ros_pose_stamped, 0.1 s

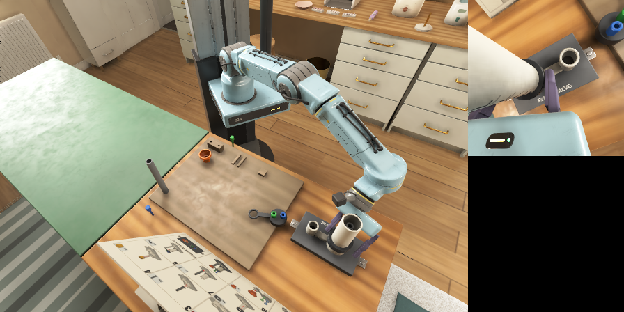R 796 10 61, 24 -73 -65, -95 -31 0, 72. Camera 978 -269 701, -62 14 -77, 31 95 -8
pose: {position: {x: 0.7964, y: 0.0097, z: 0.0611}, orientation: {x: 0.733, y: -0.533, z: 0.342, w: 0.246}}
gripper: {position: 0.0718}

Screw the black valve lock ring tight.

pose: {position: {x: 0.7959, y: 0.0073, z: 0.0625}, orientation: {x: 0.742, y: -0.519, z: 0.350, w: 0.239}}
